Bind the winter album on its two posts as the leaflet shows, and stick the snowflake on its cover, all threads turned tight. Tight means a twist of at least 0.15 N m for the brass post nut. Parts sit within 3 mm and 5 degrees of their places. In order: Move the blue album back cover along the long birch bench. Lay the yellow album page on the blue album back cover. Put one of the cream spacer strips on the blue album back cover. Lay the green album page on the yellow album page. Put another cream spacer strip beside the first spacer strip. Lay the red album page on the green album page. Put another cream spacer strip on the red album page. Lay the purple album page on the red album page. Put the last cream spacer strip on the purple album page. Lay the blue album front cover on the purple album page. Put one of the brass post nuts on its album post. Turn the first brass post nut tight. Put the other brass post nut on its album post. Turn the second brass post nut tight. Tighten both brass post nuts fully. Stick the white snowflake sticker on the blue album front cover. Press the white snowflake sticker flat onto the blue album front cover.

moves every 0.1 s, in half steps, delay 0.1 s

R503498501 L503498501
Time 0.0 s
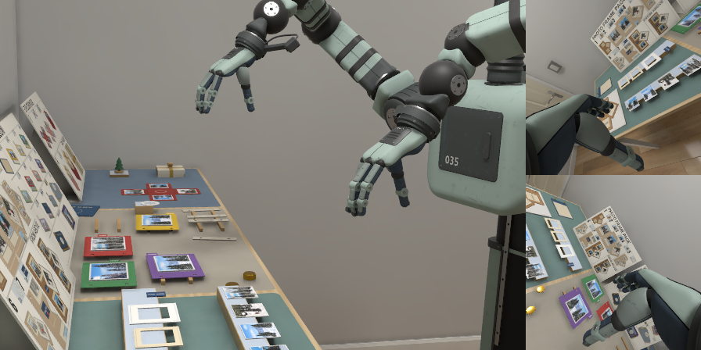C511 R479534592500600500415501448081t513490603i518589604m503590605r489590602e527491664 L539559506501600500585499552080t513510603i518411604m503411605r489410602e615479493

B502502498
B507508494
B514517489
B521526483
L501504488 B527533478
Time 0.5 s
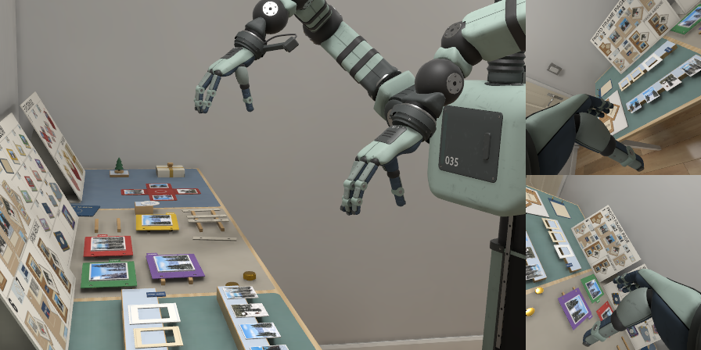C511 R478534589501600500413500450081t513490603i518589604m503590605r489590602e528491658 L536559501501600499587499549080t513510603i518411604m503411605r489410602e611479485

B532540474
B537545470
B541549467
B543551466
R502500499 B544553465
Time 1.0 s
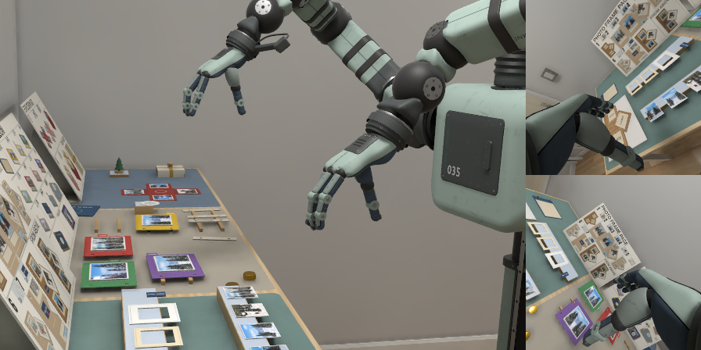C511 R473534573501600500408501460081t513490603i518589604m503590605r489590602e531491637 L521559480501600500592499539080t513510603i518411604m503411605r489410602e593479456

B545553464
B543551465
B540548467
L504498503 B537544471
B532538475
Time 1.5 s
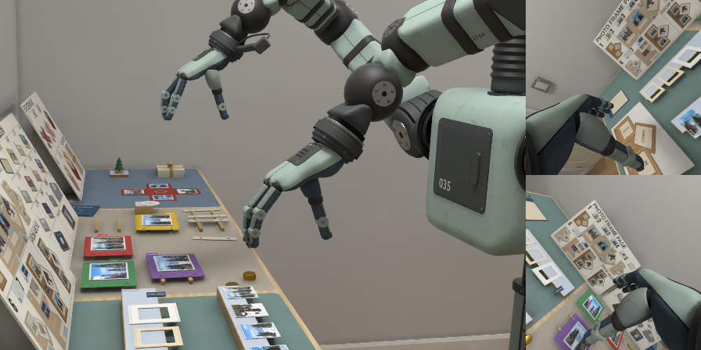C511 R465534557501600500404501472081t513490603i518589604m503590605r489590602e531492614 L501559458501600500596499528080t513510603i518411604m503411605r489410602e571479427

B526531479
B520524483
B513517489
B506508495
hold
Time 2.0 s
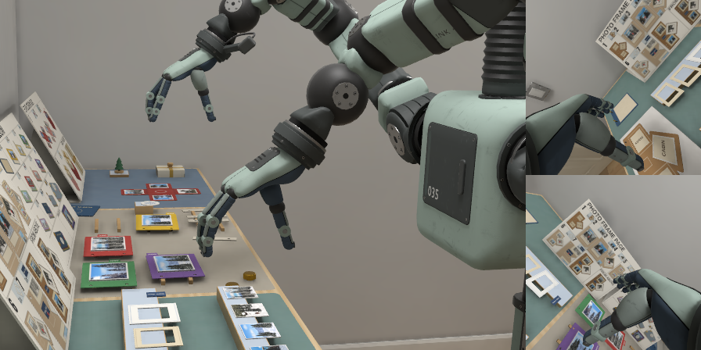C511 R461534550501600500403501477081t513490603i518589604m503590605r489590602e530492604 L492559450501600500597499523080t513510603i518411604m503411605r489410602e560479415

hold
hold
hold
hold
hold
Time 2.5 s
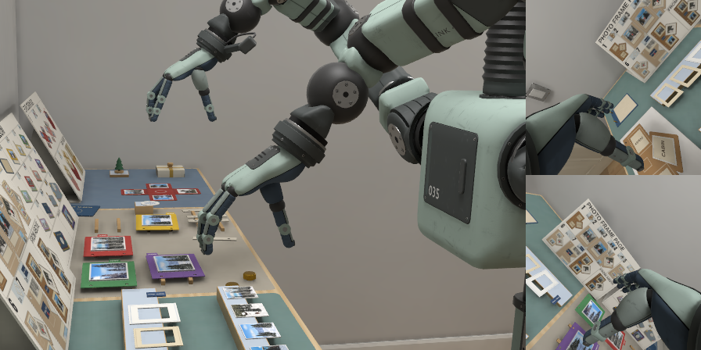C511 R461534551501600500403501477081t513490603i518589604m503590605r489590602e530491604 L492559451501600499597499523080t513510603i518411604m503411605r489410602e560479415

hold
hold
hold
hold
R502502499 L502502499
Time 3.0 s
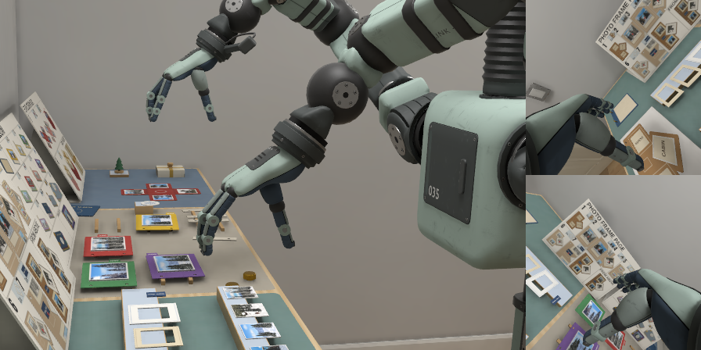C511 R461534552501600500403501477081t513490603i518589604m503590605r489590602e530491604 L492559451501600499597499523080t513510603i518411604m503411605r489410602e560479415

R502512499e497512499 L502512499e498514501
R504528498e499530498 L504528498e498532501
R504544498e497544499 L504544498e497546499
R502552499e496548502 L502552499e494548501
R502552499e496546502 L502554499e492546502
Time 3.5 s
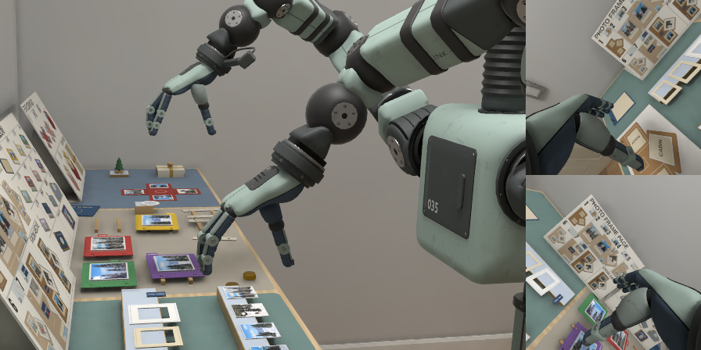C511 R461543551501600500403501477081t513490603i518589604m503590605r489590602e529500605 L492568451501600499597499523080t513510603i518411604m503411605r489410602e559487415

R502540499e499542498 L502542499e496542500
R503538501e499540498 L503540501e497542499
R504536500e499540498 L502536499e500542500
R504528498e500538496 L502530499e504540500
R502512499e499522494 L502512499e506526499
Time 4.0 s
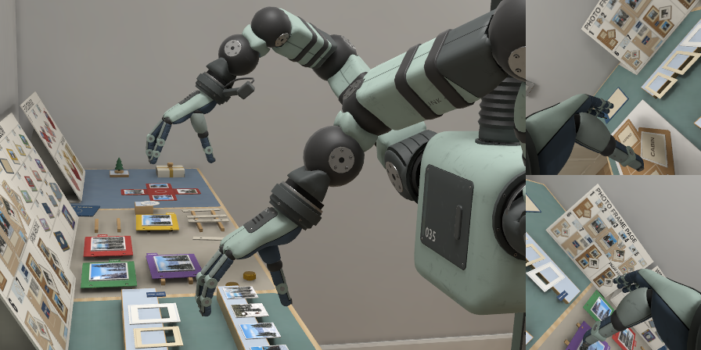C511 R461554551501600500403501477081t513490603i518589604m503590605r489590602e530510605 L492579451501600499597499523080t513510603i518411604m503411605r489410602e559498415

hold
R504498498
hold
hold
hold
Li499500500m500506500r500501500
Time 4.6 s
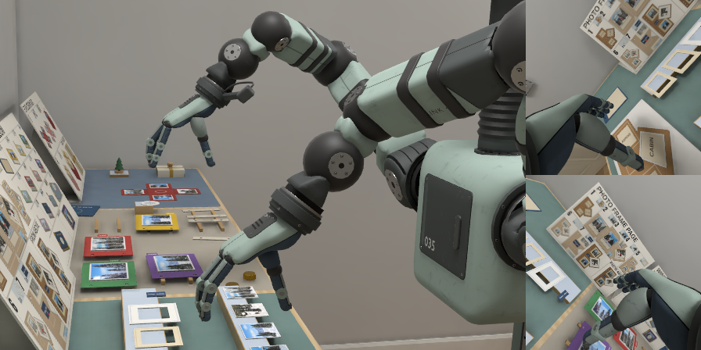C511 R461554551501600500403501477081t513490603i518589604m503590605r489590602e530511604 L492579451501600499597499523080t513510603i518411604m503411605r489410602e560499415

Li498500500m500528495r500517501
Li496500500m501547477r501544490
Li496500500m502543464r502553464
Lm503524467r502537457
Lr501513466
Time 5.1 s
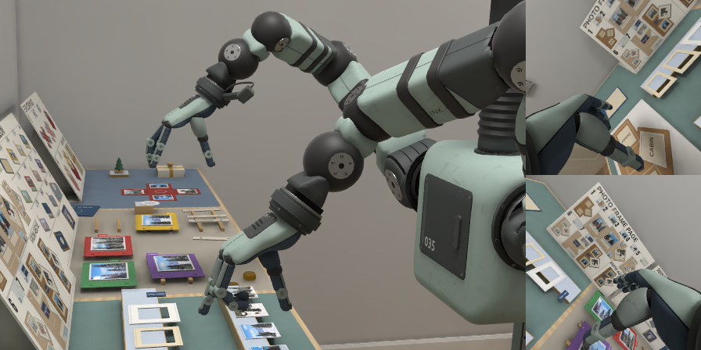C511 R461554551501600500403501477081t513490603i518589604m503590605r489590602e530511604 L492579451501600499597499523061t513510603i513412604m505462572r491466571e560499415

hold
Lm500500495r500499494
L502500499t500499501i500502501
L497502495500504500500t500495501i500505501
L492506488500510500500t500492501i500508498
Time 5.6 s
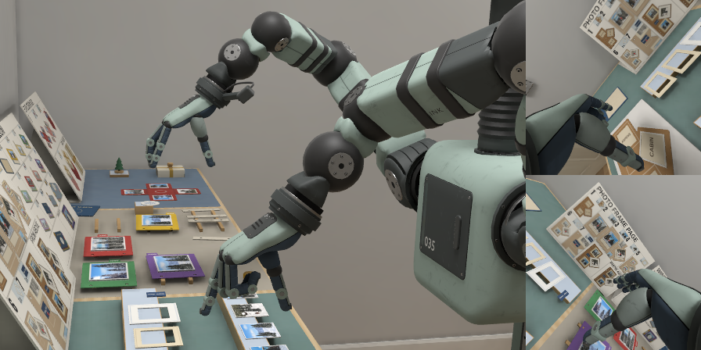C511 R461554551501600500403501477081t513490603i518589604m503590605r489590602e530511604 L492579451501600499598499522058t513509604i513415605m505463563r491466556e560499415

L483510479503516501500t500490497i500510493
L477514471503524501500t500490494i500510489
L469516462503530501500t500493494i500509489
L464518457503534501500i500509493
L461520456504536503500i500509496
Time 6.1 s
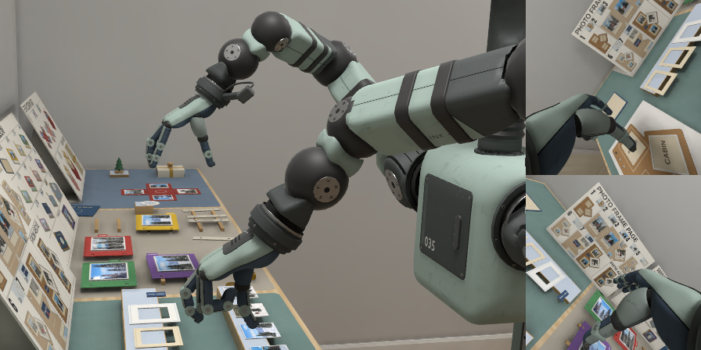C511 R461554551501600500403501477081t513490603i518589604m503590605r489590602e530511604 L485583443501600501600499499031t513491606i513432593m505463563r491466556e561508404

L461520456504536503500t499504490i501509499
L464520457503536501500t499500488i501505500
L462520458504536498500t500495491i501505500
L462520458504536500500t500492494i500504500
L461522456503536501500t501490497i500503500
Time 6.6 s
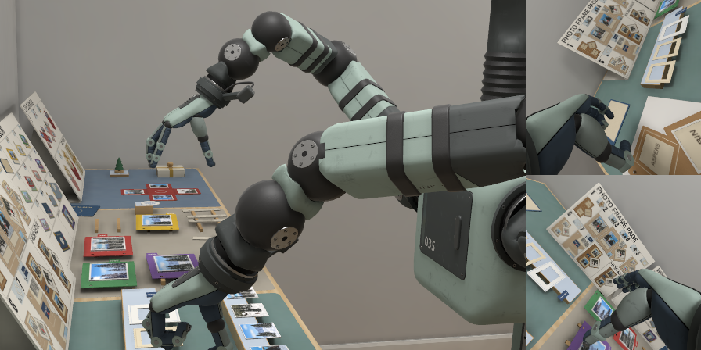C511 R461554551501600500403501477081t513490603i518589604m503590605r489590602e530511604 L474589432502600505594499467024t513489591i514442592m505463563r491466556e559518396

L461520456503536501500t501490499
L461520459502536499500t501495500i501502499
L461520459502536499500t501493498i502510496m500500498r500500498
L462520458504536498500t500502500i500499500m499500500r501500500
L462520458504536498500t500499500i499497501m500500501r500500501
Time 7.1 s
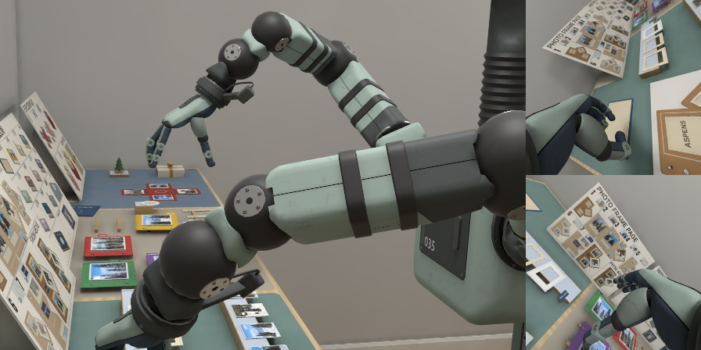C511 R461554551501600500403501477081t513490603i518589604m503590605r489590602e530511604 L464595421505600506579500438010t514479590i515448590m505463562r492466555e548525399

L463522460502534499500t500499501m500500501r500500501
L468532466502528499500
L476538474502522499500
L489538485500512500500
L497530495500504500500
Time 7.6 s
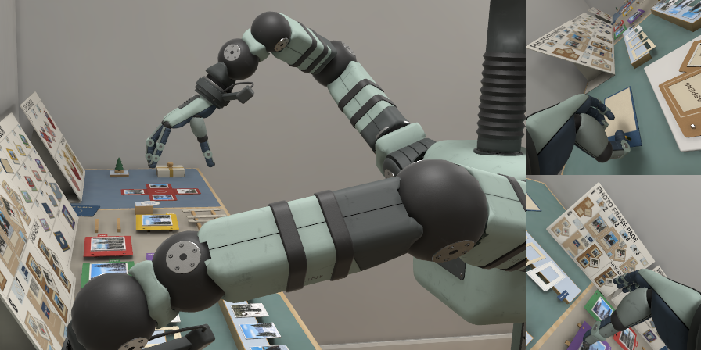C511 R461554551501600500403501477081t513490603i518589604m503590605r489590602e530511604 L456603413508599506562500421012t514478591i514443591m505463563r492466556e534537406

L502516499
L503504501500500500500
L503498501
hold
L502500499
L496504495
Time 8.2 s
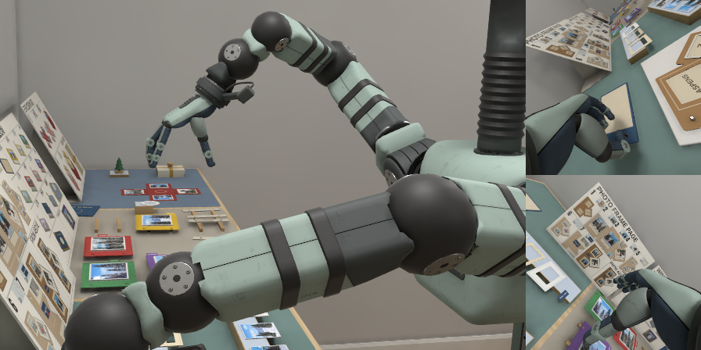C511 R461554551501600500403501477081t513490603i518589604m503590605r489590602e530511604 L456606413508599506562500421012t514478591i514443591m505463563r492466556e534539406

L490512494
L490520494
L494524496
L496524497499498503500
L500524500
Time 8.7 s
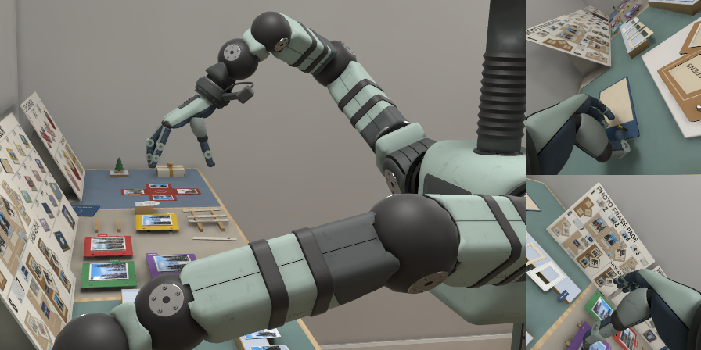C511 R461554551501600500403501477081t513490603i518589604m503590605r489590602e530511604 L453611411508599506562500422012t514478591i514443591m505463563r492466556e531545408

L504522498
L504520500
L503512501
hold
L503498501500500500500
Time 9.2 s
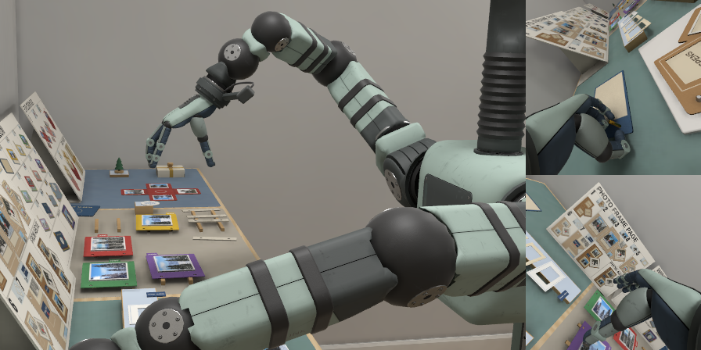C511 R461554551501600500403501477081t513490603i518589604m503590605r489590602e530511604 L453615411507600506562500422012t514478591i514443591m505463563r492466556e530547408

Lt500499500i500501500
Lt501495500i501505501
hold
Li500505500
Lt500498500i500506500
Li501506500
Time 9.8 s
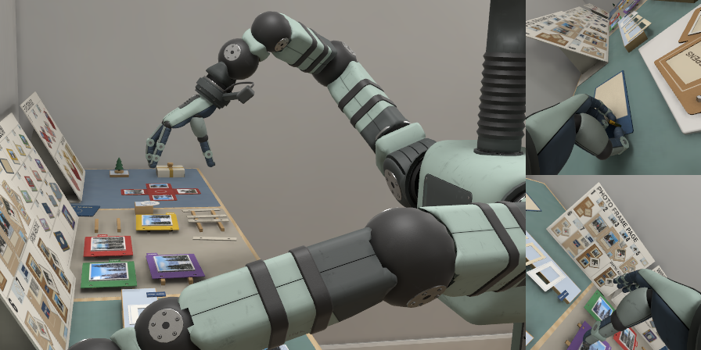C511 R461554551501600500403501477081t513490603i518589604m503590605r489590602e530511604 L453615411508600506562500422003t515473591i515450592m505463563r492466556e530547408

Lt500498500i501506500
Li501506499
Lt500496500
Lt500496499i500503499
Lt500499499
Lt500495496i501506496m500500498r500500498
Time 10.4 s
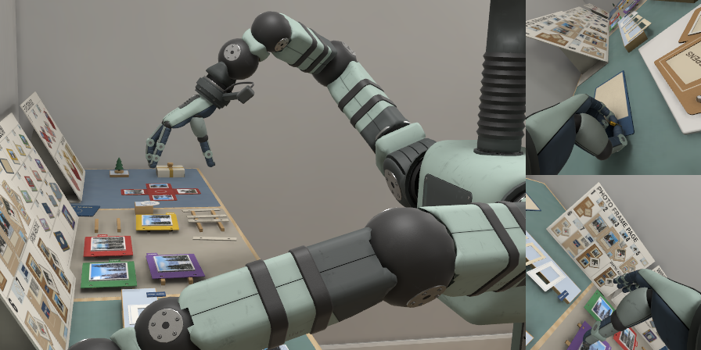C511 R461554551501600500403501477081t513490603i518589604m503590605r489590602e530511604 L453615411508600506562500422000t515470591i516456592m505463563r492466556e530547408

Lt501490494i502510493m500500497
Lt501489494i502511493r500500497
Lt502488494m500500497
Li502511493r500500498
Lm500500497r500500498
Lr500500498
hold
Lm500500498r500500498
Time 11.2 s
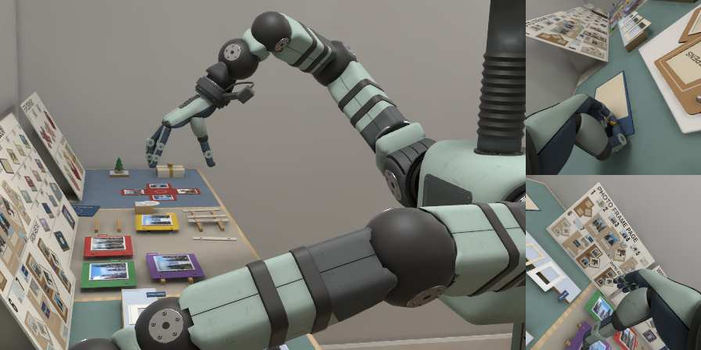C511 R461554551501600500403501477081t513490603i518589604m503590605r489590602e530511604 L453615411508600506562500422000t515470590i516457592m505463556r492466550e530547408

hold
L503494501
L503490501m500500498r500499498
L503486501
L503482501
L504480500m500499499r500499499
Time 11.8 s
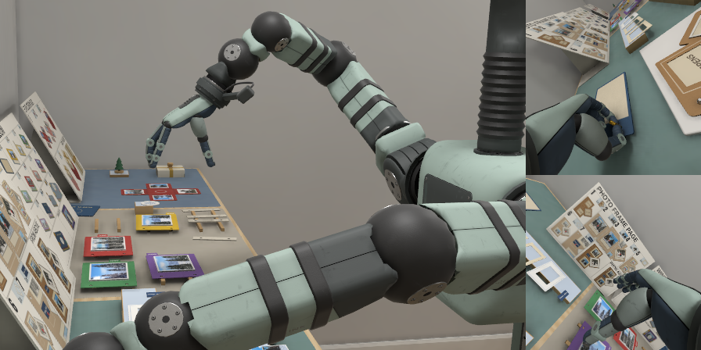C511 R461554551501600500403501477081t513490603i518589604m503590605r489590602e530511604 L453613411508600506562500422000t514470590i516457592m505463553r492465548e531546408

L504478500
L503474501
L503474501
L504474503
L503474501
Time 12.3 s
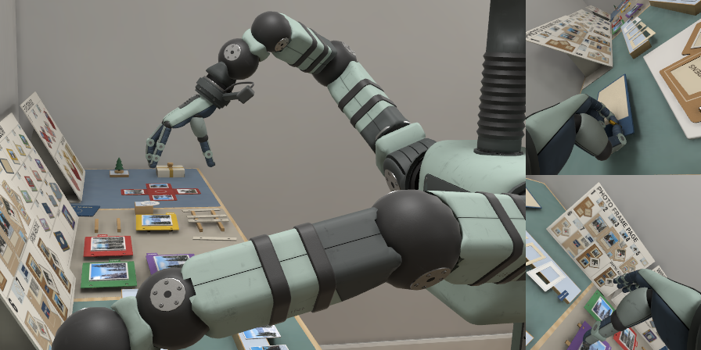C511 R461554551501600500403501477081t513490603i518589604m503590605r489590602e530511604 L453607411508600506562500422000t515470590i516457592m505462553r492464547e531542408

L503478501
L504484500
L504490500
hold
hold
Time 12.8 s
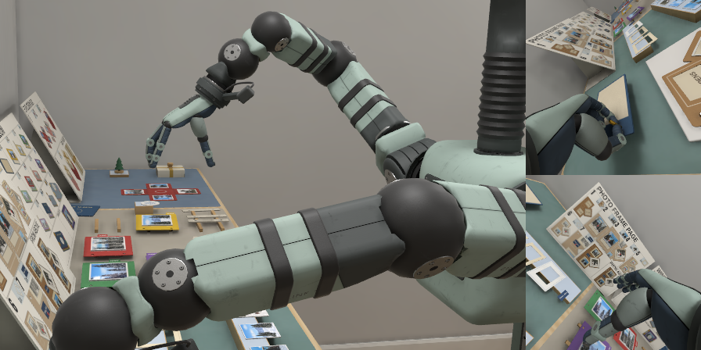C511 R461554551501600500403501477081t513490603i518589604m503590605r489590602e530511604 L453604411508600506562500422000t515469590i516457592m505462553r492464547e532540408

L503498501
hold
hold
L505496502
hold
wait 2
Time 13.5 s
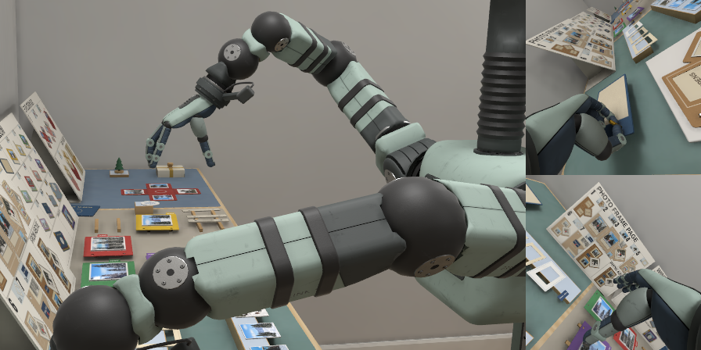C511 R461554551501600500403501477081t513490603i518589604m503590605r489590602e530511604 L454603411508600506562500422000t515469590i516457592m505462553r492464547e532540408

L515492508
L526486517t502489494i503512491
L541476525
L551472533
L554470539e545460474
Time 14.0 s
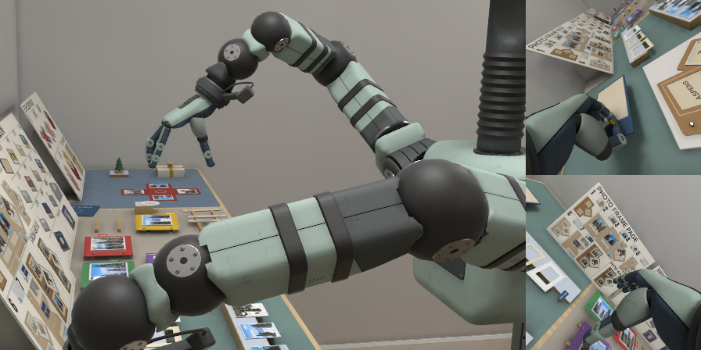C511 R461554551501600500403501477081t513490603i518589604m503590605r489590602e530511604 L459600415508600506562500422000t515470590i516457592m505462553r492464547e540531403

L550472545
L543476553
L536480561
L526484569
L517488578
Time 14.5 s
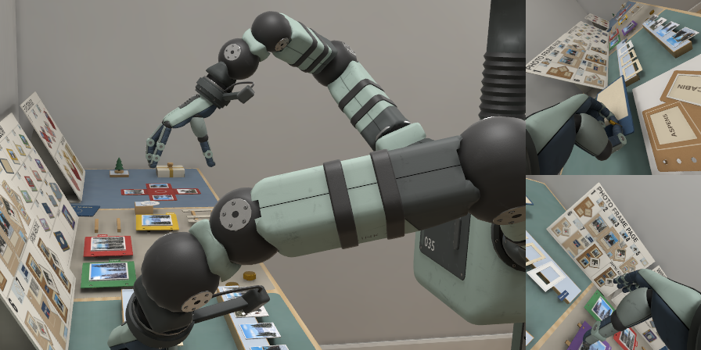C511 R461554551501600500403501477081t513490603i518589604m503590605r489590602e530511604 L470594428507600506563500422000t515470590i516457592m505462553r492464547e549523400

L511494583
L506498586
L503498585
L503498585
L504498582e472502525
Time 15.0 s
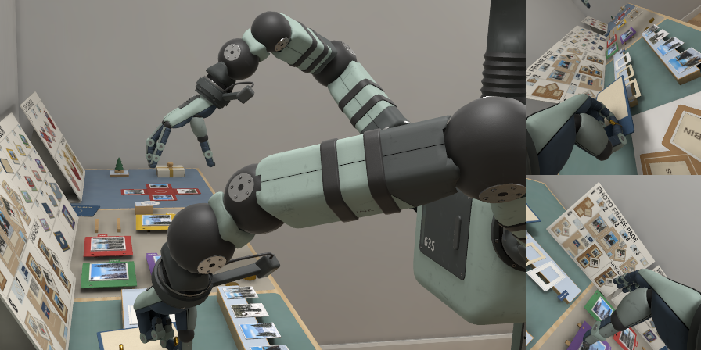C511 R461554551501600500403501477081t513490603i518589604m503590605r489590602e530511604 L472594450508600506562500422000t515470590i516457592m505462553r492464547e545520405

L504498582
L504498582
L505498584
L505498584
L504498582
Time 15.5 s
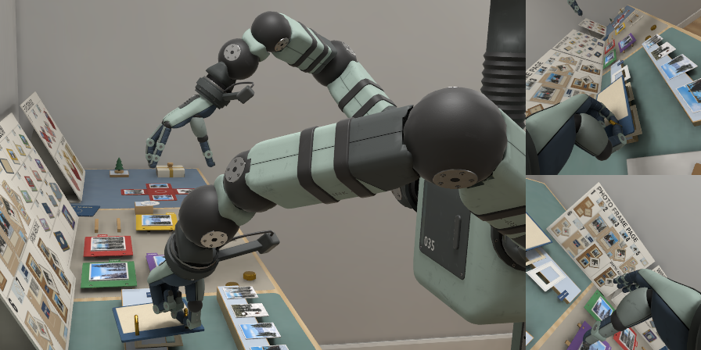C511 R461554551501600500403501477081t513490603i518589604m503590605r489590602e530511604 L472594472508600506562500422000t515470590i516457592m505462553r492464547e538519414

L504498582
L504498582502502499500
L504498582
L504498582
L503498581e474506552
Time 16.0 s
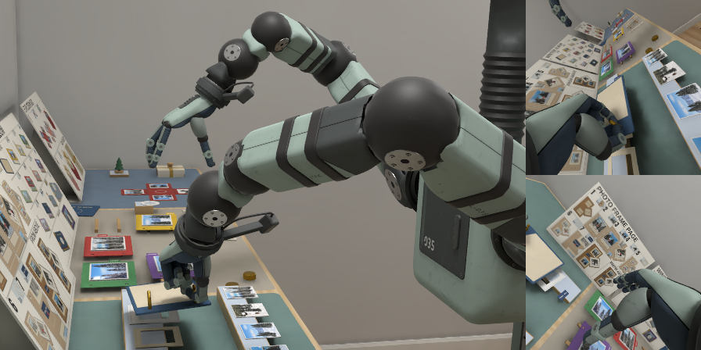C511 R461554551501600500403501477081t513490603i518589604m503590605r489590602e530511604 L473594494509599506562500421000t515470590i516457592m505462553r492464547e530518427

L505498575e478508551
L503498558e482506542
L503498539e488504530
L502496519e494502516
L504498505501500502500e498504505
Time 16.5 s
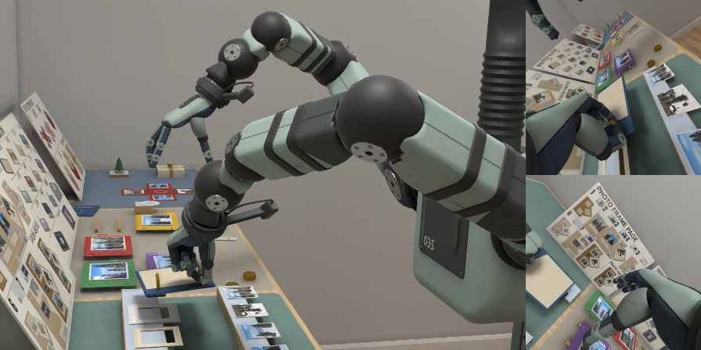C511 R461554552501600500403501477081t513490603i518589604m503590605r489590602e530511604 L473593510508599506562500421000t515470590i516457592m505462553r492464547e527519437

hold
hold
hold
hold
L501498497
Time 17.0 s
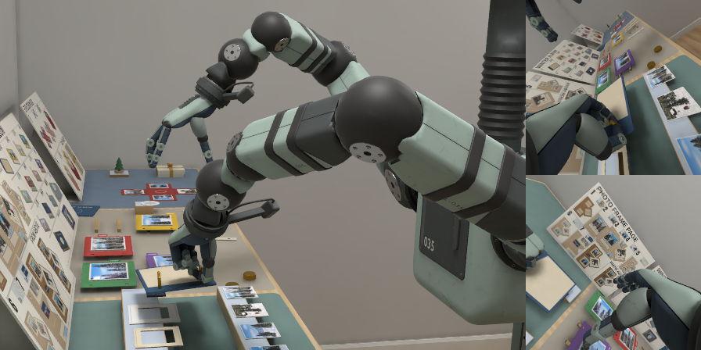C511 R461554551501600500403501477081t513490603i518589604m503590605r489590602e530511604 L473593510508599506562500421000t515470590i516457592m505462553r492464547e527519436

L500498496
hold
hold
hold
B500498500
Lt501489495 B500493500
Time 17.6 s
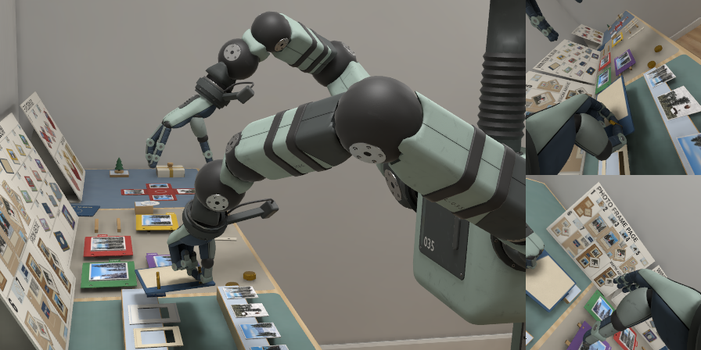C511 R461554552501600500403501477081t513490603i518589604m503590605r489590602e530511605 L473593510508599507562500421000t515470590i516457592m505462553r492464547e527519437

B499485500
B498477500
B498469500
B497462500
B497456500
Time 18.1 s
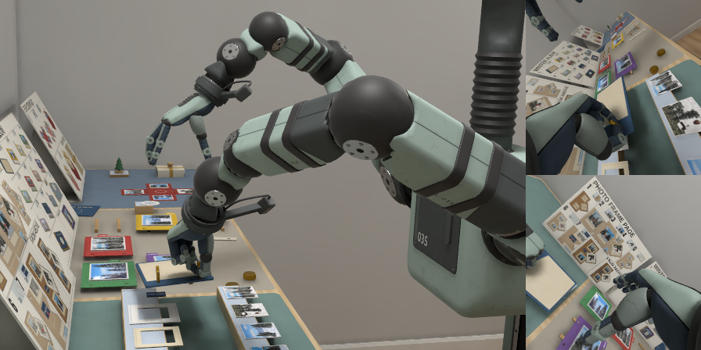C511 R460553562501600500403501477081t513490603i518589604m503590605r489590602e528511617 L471593521508599507562501421000t515470590i516457592m505462553r492464547e525519449

B497451500
B497445500
B496441500
B496438500
B495436500
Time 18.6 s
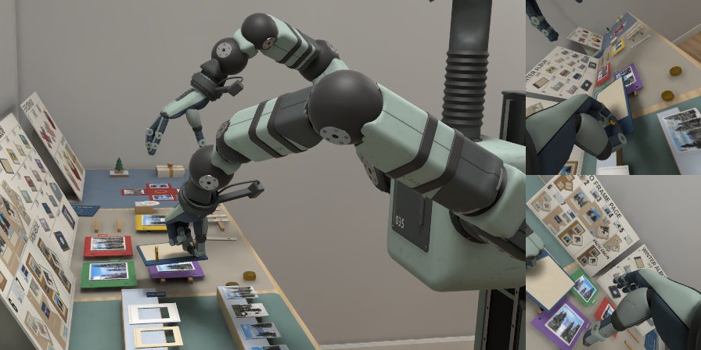C511 R455554590501600500403501477081t513490603i518589604m503590605r489590602e523511646 L466593548508599507562500421000t515470590i516457592m505462553r492464547e520519478

B495435500
B496434499
B496435499
B496437500
B496440500
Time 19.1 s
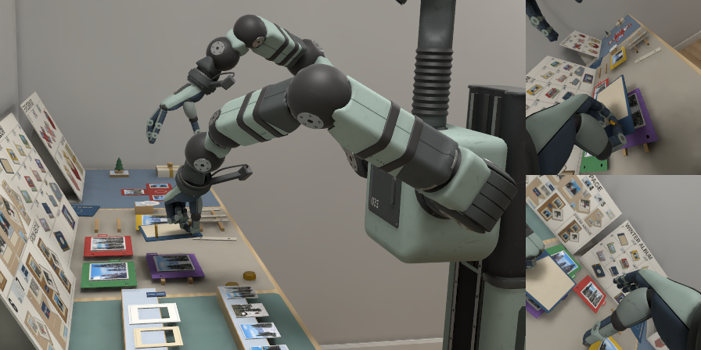C511 R449554624501600500403501477081t513490603i518589604m503590605r489590602e517511680 L461593583508599506562500421000t515470590i516457592m505462553r492464547e514519512

B496445500
B496449500
B497454500
B498460500
B498468500
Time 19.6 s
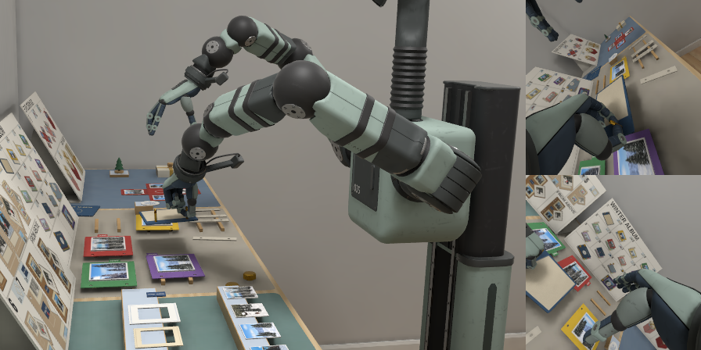C511 R445554651501600500403501477081t513490603i518589604m503590605r489590602e513511705 L457593610508599506562500421000t515470590i516457592m505462553r492464547e510519537

B498475500
L505498496 B499483500
B499490500
hold
hold
